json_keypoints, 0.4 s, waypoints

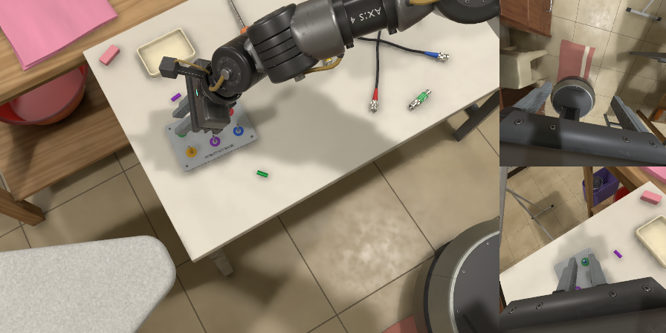R 629 -717 879, 54 -20 -82, -35 -94 0, 22. L 527 -3 947, 0 0 -100, 0 -100 0, 110. Camera 674 -353 1671, -13 -28 -95, -87 49 -2
{"right": {"points": [564.3, -693.3, 977.5, 636.2, -697.3, 879.2, 621.6, -736.8, 879.2]}, "left": {"points": [527.5, -3.0, 1067.0, 527.4, -67.9, 947.0, 527.5, 62.1, 947.1]}}

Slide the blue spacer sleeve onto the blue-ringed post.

{"right": {"points": [563.3, -693.2, 946.7, 635.2, -697.1, 848.5, 620.6, -736.7, 848.4]}, "left": {"points": [527.6, -3.0, 1067.0, 527.5, -68.0, 946.9, 527.6, 62.0, 947.0]}}
